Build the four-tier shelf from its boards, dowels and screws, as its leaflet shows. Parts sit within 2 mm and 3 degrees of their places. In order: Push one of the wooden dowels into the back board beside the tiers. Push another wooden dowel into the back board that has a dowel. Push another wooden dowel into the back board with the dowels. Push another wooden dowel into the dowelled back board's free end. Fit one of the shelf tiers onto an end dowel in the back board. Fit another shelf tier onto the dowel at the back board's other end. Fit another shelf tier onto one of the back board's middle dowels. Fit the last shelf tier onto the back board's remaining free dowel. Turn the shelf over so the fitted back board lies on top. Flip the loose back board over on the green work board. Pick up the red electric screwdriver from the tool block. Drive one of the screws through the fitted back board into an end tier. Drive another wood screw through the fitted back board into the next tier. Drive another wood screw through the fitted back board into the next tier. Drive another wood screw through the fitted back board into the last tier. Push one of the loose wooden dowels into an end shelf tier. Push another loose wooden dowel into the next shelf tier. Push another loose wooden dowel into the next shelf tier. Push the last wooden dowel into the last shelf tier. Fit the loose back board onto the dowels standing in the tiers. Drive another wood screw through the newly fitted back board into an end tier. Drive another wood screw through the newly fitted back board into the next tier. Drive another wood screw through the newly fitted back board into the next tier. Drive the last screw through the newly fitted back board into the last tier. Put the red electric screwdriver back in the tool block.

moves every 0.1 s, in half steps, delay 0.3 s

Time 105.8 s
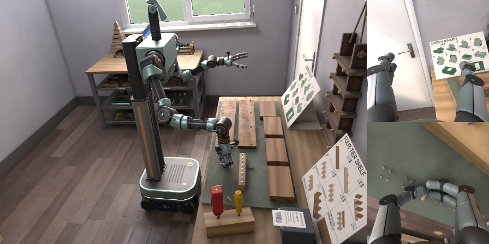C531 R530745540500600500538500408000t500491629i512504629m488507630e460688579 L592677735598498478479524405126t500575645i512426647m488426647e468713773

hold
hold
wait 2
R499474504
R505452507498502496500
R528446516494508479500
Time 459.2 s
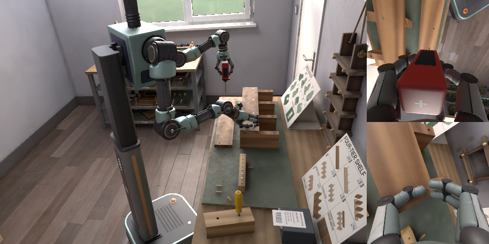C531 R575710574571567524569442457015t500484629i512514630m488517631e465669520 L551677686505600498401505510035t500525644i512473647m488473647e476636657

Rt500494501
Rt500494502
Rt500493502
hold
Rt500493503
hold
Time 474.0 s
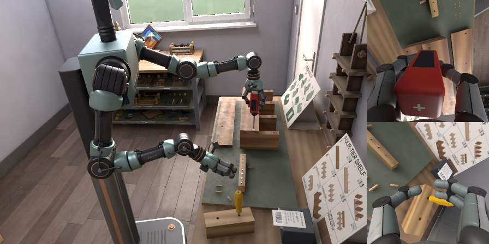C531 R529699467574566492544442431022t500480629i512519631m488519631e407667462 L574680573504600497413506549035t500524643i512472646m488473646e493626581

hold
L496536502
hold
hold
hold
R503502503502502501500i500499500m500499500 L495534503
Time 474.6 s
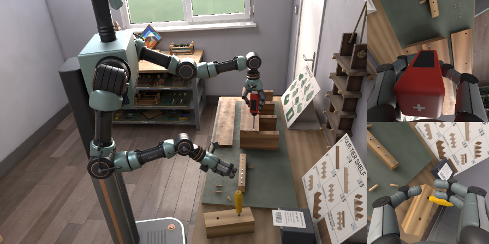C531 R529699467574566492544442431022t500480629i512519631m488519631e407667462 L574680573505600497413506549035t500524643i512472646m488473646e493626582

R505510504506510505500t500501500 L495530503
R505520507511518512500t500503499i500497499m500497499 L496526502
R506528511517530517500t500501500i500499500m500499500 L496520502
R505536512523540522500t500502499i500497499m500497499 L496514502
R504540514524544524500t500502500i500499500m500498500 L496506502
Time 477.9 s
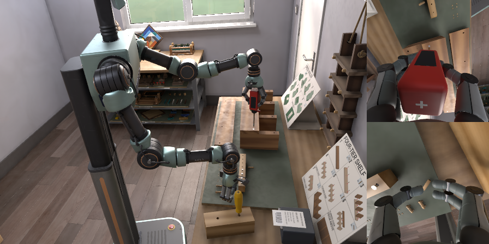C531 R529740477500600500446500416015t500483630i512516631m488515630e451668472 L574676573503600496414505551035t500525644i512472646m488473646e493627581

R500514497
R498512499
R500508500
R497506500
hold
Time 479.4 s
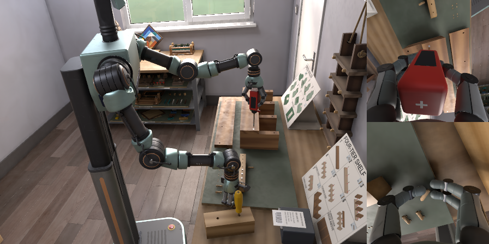C531 R530746475500600500446500416005t500488629i512511630m488511630e453668471 L574676573503600496414505551035t500525644i512472646m488473646e493627581

Rt500499500i500501500m500500501
Rt500501498i500500499m500498499
hold
Rt500503499i500498499m500498499
hold
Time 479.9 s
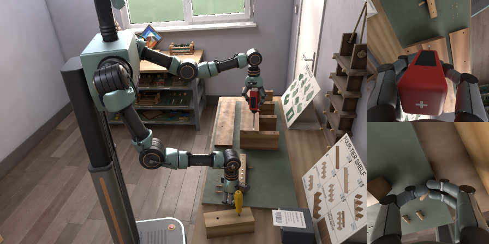C531 R530746476500600500446500416000t500490629i512507630m488508630e453668471 L574676573503600496414505551035t500525644i512472646m488473646e493627581

Rt500503499m500497499
Ri500498500
R497498500t500504498i500498499m500496498 L496494502498500499500
R497484500 L492484509499502489500
R496466502t500505498i500498499m500495498 L487472521501502477500
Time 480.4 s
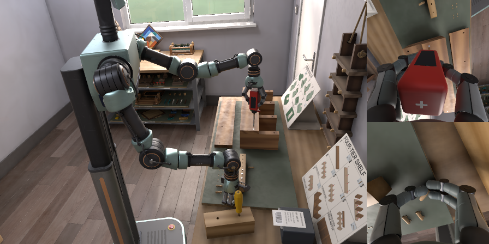C531 R530746476500600500446500416000t500491629i512505629m488508630e453668471 L574676573503600496414505551035t500525644i512472646m488473646e493627581

R492452501t500505497 L479464527502502470500
R483446498500500497500m500494497 L474460533502502464500
R479446497501500496500m500493497 L471460533501502462500
R473442498501500493500 L470458538501502459500
R464434498501500493500 L467452541502502452500
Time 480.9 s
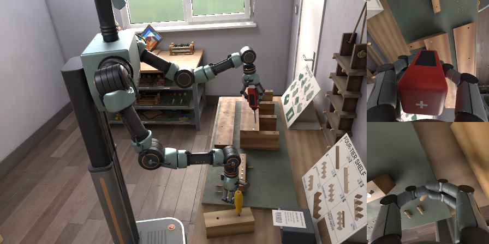C531 R530739476501600500446501416000t500492629i512503628m488508630e449669471 L572671577519598496417518552035t500525644i512473646m488473646e483641581

R456426496501500490500 L464446548504500443500
R450420497501500490500 L458440551507500437500
R444414497500500487500 L454436553508500433500
R444412497500500487500 L454436553509500431500
R446414495500500487500 L457438550511500433500
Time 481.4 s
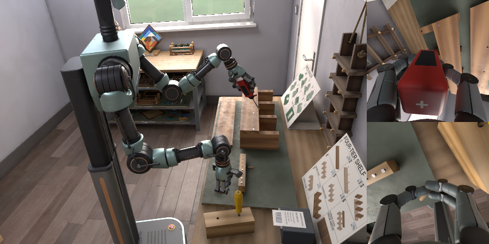C531 R522723475508600501447505416000t500492629i512503628m488508630e435671468 L566659588559581498433550554035t500525644i512473646m488473646e463659584

R449416495502500489500 L461440548512498434500
R449416495502500489500 L464440545511498435500
R453428496501500490500 L469444539510498443500
R459438496499500492500 L473450532509498450500
R470452498501500493500 L479460524509500463500
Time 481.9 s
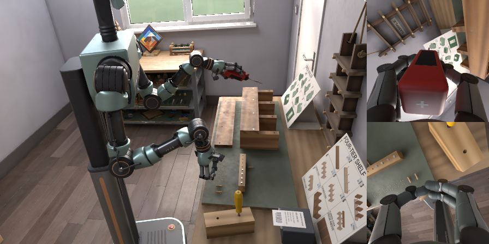C531 R508701474520598502448512416000t500492629i512503628m488508630e421670462 L556643601594534503471575560035t500525644i512473646m488473646e433669600

R481466497 L485470514507500474500
R490484496 L493482505505500485500
L497492500
hold
hold
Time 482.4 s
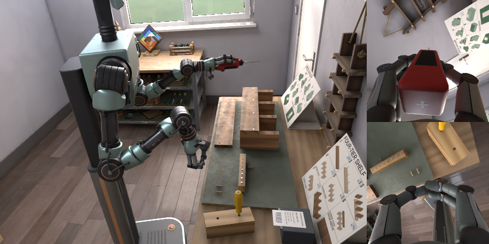C531 R500688474526597502448516416000t500492629i512503628m488508630e417668457 L550633608600500505497576565035t500525644i512473646m488473646e421668611

hold
hold
R496498499
hold
R497500497
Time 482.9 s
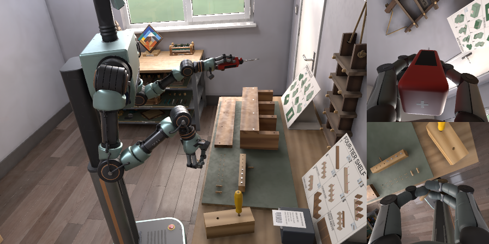C531 R500688473525597502448515416000t500492629i512503628m488508630e416668457 L551632608600499505498576565035t500525644i512473646m488473646e421668611

hold
hold
Lt500466484i500528490m500527490
B501502500
B503506501
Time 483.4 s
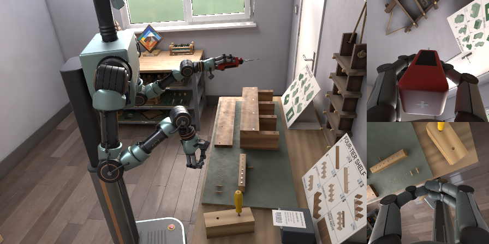C531 R500688473525597502448515416000t500492629i512503628m488508630e416668456 L551632608600499505498576565035t500525644i512473646m488473646e421668611

B506513503
B509520505
B513527507
B516533508
B518538510
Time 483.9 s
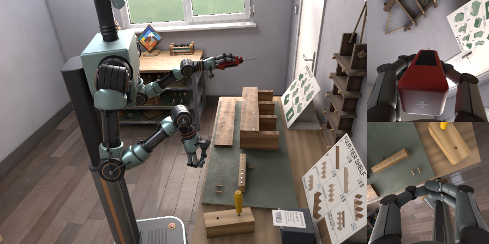C531 R502688477526597503449516416000t500492629i512503628m488508630e419668461 L552632613600498506497576565035t500525644i512473646m488473646e422668615

B520543511
B523550512
B525553513
B527557514
B529561516
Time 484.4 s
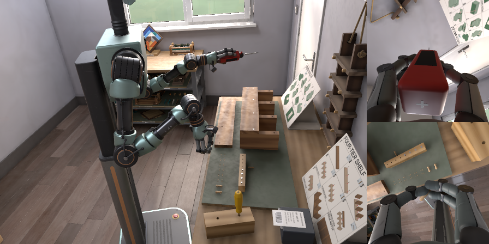C531 R512688503525597503452516414000t500492629i512503628m488508630e429668483 L557632640600499509495576565035t500525644i512473646m488473646e427668637

Rt500504498i500498500m500493496 B530565516
B530566516
B531568517
B532570518
B533570517
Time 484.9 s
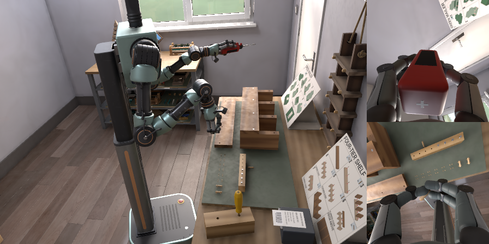C531 R526688542525597505457515411000t500492629i512502629m488508630e444668517 L563633681599499515491576565035t500525644i512473646m488473646e433668671

B532569517
B532568517
B531566517
B530564516
B527560515
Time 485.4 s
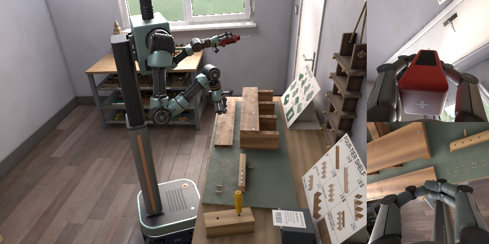C531 R538688586525597506462515409000t500492629i512502629m488508630e458668556 L567633728598499521487576564035t500525644i512473646m488473646e438668709

B526556514
B525553513
B523548512
B520542510
B518537509
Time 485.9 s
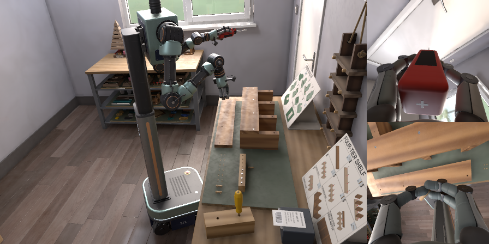C531 R546688625524597507467515407000t500492629i512502629m488508630e468668591 L567632768597499526484576563035t500525644i512473646m488473646e440668743

B515531508
B511525506
B508519505
B506512503
hold
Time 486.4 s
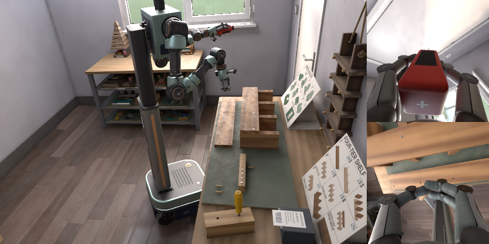C531 R551688649524597508470515406000t500492629i512502629m488508630e473668611 L567633792596499529482576562035t500525644i512473646m488473646e440668762

hold
hold
hold
Ri500499499m500492495
hold
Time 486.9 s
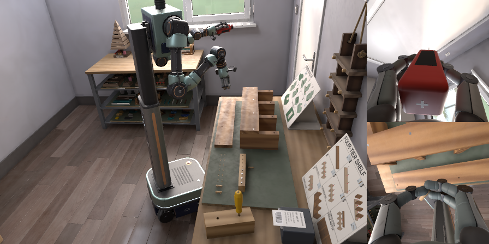C531 R551688652524597508471515406000t500492629i512502629m488508630e474668615 L567632795596499530482576563035t500525644i512473646m488473646e441668766

hold
hold
hold
hold
R497500497 L497498497
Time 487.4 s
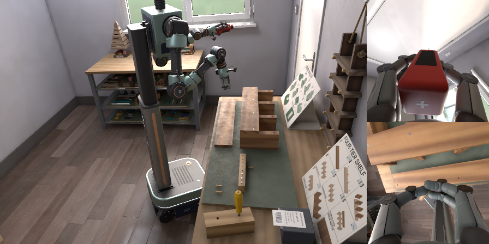C531 R551688652524597508471515406000t500492629i512502629m488508630e474668615 L567633796596499530482576562035t500525644i512473646m488473646e441668766

R498508499e502510501 L497506500e502510501
R498520499e502524501 L497520500e502522501
R497532500e502536501 L498532499e502536501
R498542499e499542502 L498540499e501542498
R498552499e496544502 L497548497e498544496
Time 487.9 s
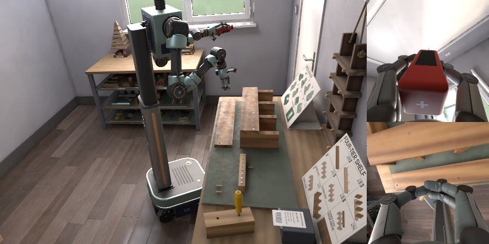C531 R551690652524597508471515406000t500492629i512502628m488508630e474670615 L567635796596499530482576563035t500525644i512473646m488473646e440670766

R498552499e496544502 L497550497e497546497
R496548499e496544502 L497546497e498544499
R496544499e499544502 L497542500e500544500
R498538499e503544500 L497538500e502542501
R498540499e503544500 L498538499e502542501
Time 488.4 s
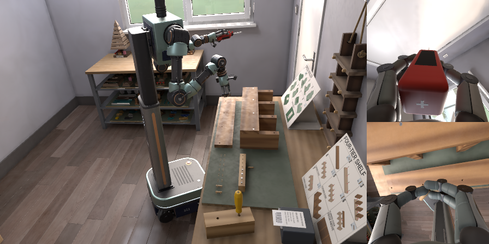C531 R551703652524597508471515406000t500492629i512502628m488508630e473681615 L567648795596499530482576563035t500525644i512473646m488473646e440682765

R498540499e502542501 L498538499e503542500
R498542499e502544501 L497538497e502544501
R498538499e503544500 L497536497e502542501
R498540499e503544500 L497538497e502544501
R498542499e500544500 L498540499e502544501
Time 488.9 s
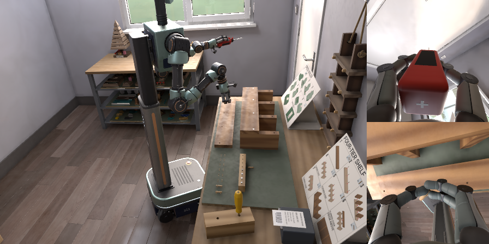C531 R551714652524597508471515406000t500492629i512502628m488508630e473692615 L567659796596499530482576562035t500525644i512473646m488473646e440693765

R498544499e500544500 L498540499e502544501
R498542499e500544500 L498538499e502544501
R497540500e502544501 L497538500e502542501
R498538499e502544501 L497538500e502542501
R498534499e506544500 L497534497e503542503
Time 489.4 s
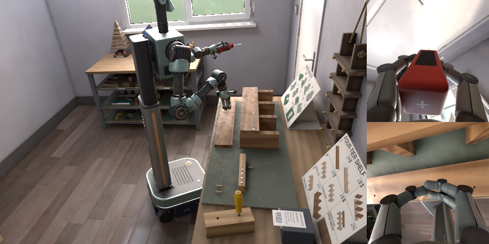C531 R551725652524597508471515406000t500492629i512502628m488508630e473704615 L567670795596499530482576563035t500525644i512473646m488473646e440704765

R498522499e510538498 L497522497e506536505
R497510497e506522500 L498508499e505520504
hold
hold
hold
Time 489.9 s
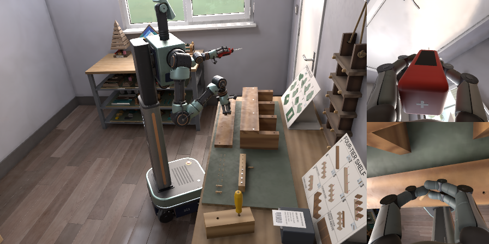C531 R551733652524597508471515406000t500492629i512502628m488508630e475713615 L567677796596499530482576563035t500525644i512473646m488473646e441714766

hold
R511482509504488498500
R526462519508476494500
R539440526509462489500
R545430528507454485500
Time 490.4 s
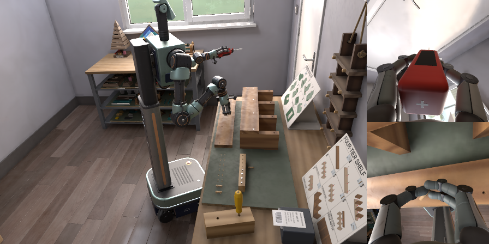C531 R552732653524597510473516405000t500492629i512502628m488508630e476713614 L567677796596499530482576563035t500525644i512473646m488473646e441713766

R553422530507448480500
R558424531505446476500
R562434530502446470500
R569450530502448467500
R577466530502448467500
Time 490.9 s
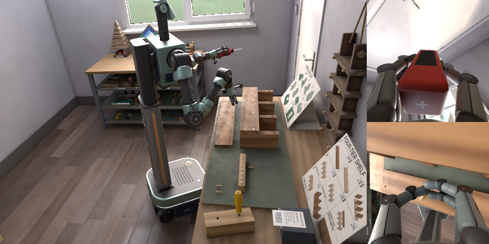C531 R565714661531591527517523404000t500492629i512502628m488508630e498709605 L567678796596499530482576563035t500525644i512473646m488473646e441713766

R586478529502448467500
R591490529502450467500
R594498529503450466500
R593500530505448464500
R590500530506450466500
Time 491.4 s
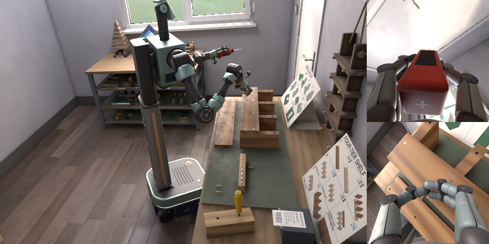C531 R586706669539581544563512423000t500492629i512502628m488508630e512705605 L567677795596499530482576563035t500525644i512473646m488473646e441713766

R589502532506452463500
R590502533504452461500
R590502533504452461500
R587504533506452463500
R576510529505458467500
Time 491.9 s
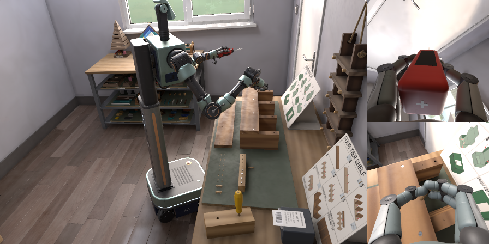C531 R611706677538567565590489459000t500492629i512502628m488508630e523702612 L567677795596499530482576563035t500525644i512473646m488473646e441713766

R558514524504468471500
R535524514503480481500 L496496499
R512530505
R498522499
hold
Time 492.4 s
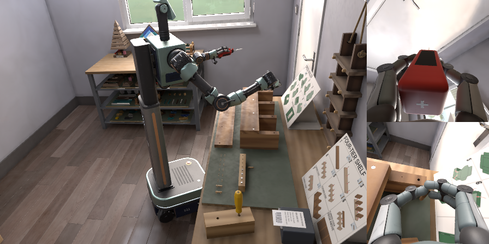C531 R629709685529555578593466489000t500492629i512502628m488508630e536696622 L567678796596499530482576562035t500525644i512473646m488473646e440713766

hold
hold
hold
hold
hold
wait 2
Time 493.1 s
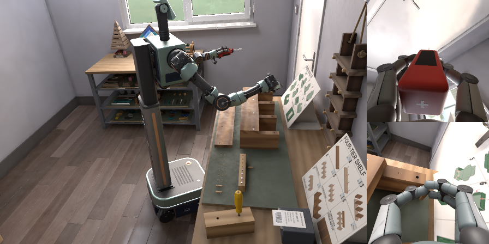C531 R629712685530555578593466489000t500492629i512502628m488508630e535696623 L567677795596499530482576563035t500525644i512473646m488473646e440713766

R496498507505500497500
R494496516511500494500
R492496525515500492500
R491494529518500492500t500504499m500491494
R491496532519500490500
R491496532521500491500
R492496528518500492500
R493496520514500493500 Lt500466483m500527491
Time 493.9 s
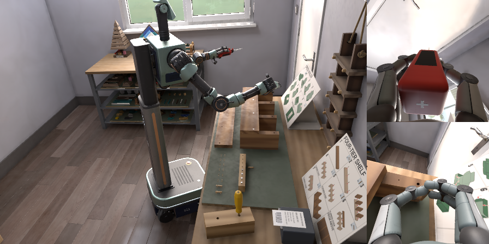C531 R628711690532544584591462485000t500492629i512502628m488508630e532699624 L567678795596499530482576563035t500525644i512473646m488473646e440713766

R494496513510500495500
R495498512508500497500
R499504510
R502510507
R503508505
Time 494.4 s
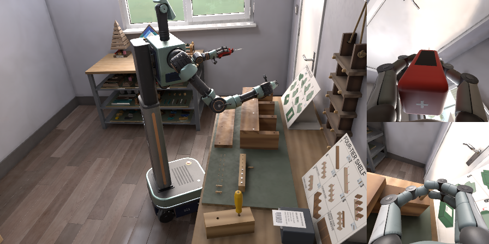C531 R627711696535531589589459480000t500492629i512502628m488508630e529701627 L567678796596499530482576563035t500525644i512473646m488473646e440713766

R502506504
R500504503
R499504502
R500504500
R500504500
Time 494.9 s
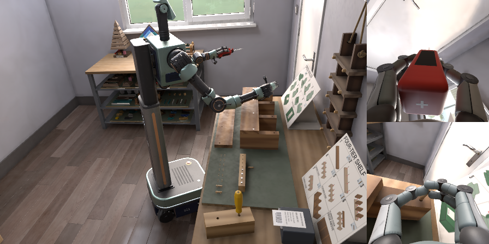C531 R628713698535530589589458479000t500492629i512502628m488508630e530701628 L567678796596499530482576563035t500525644i512473646m488473646e440713766

R498502499
R496502499
R494500495
R494500495
R494500495
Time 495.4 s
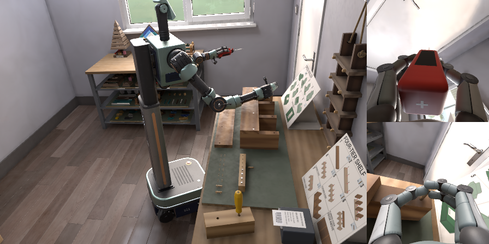C531 R628715698535530589589459479000t500492629i512502628m488508630e530701629 L567678796596499530482576563035t500525644i512473646m488473646e440713766

hold
R495498496
hold
hold
hold
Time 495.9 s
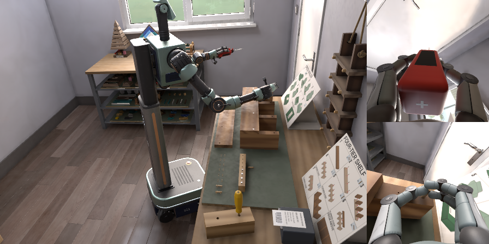C531 R628715698535530589589458479000t500492630i512502628m488508630e529701628 L567678796596499530482576563035t500525644i512473646m488473646e440713766

Rt500502499m500495497
Rt500500499i500499500m500499500
Rt500498500i500502500m500502500
Rt500497500i500503500m500503500
Rt500496500i500505500m500504500
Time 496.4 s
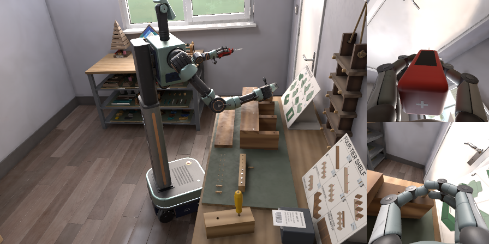C531 R627715697535530589589458479000t500492630i512502629m488508631e529701628 L567678796596499530482576563035t500525644i512473646m488473646e440713766

Rt500494500i500509501m500506500
Ri500509502m500504500
hold
Ri500504501
hold
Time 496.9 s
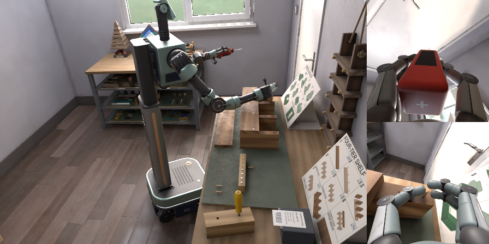C531 R627715697535530589589458479010t500485630i512510629m488514631e529702628 L567678796596499530482576563035t500525644i512473646m488473646e440713766

hold
R497496500
R494492500
R494488500
R496484499
R497480500
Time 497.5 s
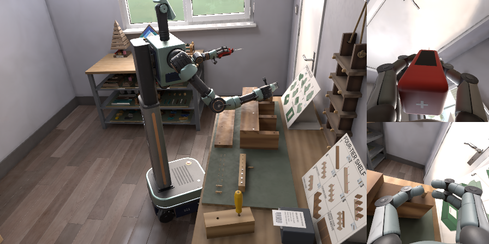C531 R627715698535530589589458479013t500484630i512514630m488514631e529702628 L567678796596499530482576563035t500525644i512473646m488473646e440713766

R500482500495498503500
R506488500485496508500
R511492499477496514500
R516496500470496519500
R516496500467494519500
